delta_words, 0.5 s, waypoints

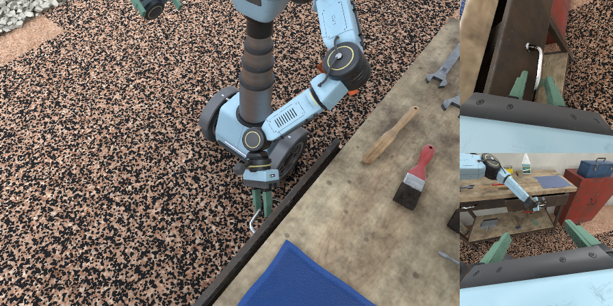R -214 536 878, 51 40 -76, -74 -24 -62, 110. L 74 865 383, 7 59 -80, -53 70 47, 36. Camera 1659, -2 83 56, 100 2 0

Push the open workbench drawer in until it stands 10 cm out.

R right 0 L left 13 up 47 away 60 tipleft 1 open 17
